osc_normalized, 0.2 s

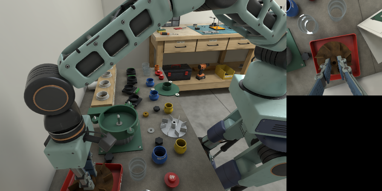R 547 384 98, -1 1 -100, -26 97 1, 21. Base. Camera 356 551 505, 18 -80 -57, -98 -21 -2

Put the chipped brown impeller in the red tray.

[0.003, 0.001, -0.003, -0.005, 0.004, 0.001, 1.00, 0.000, 0.000, 0.000]
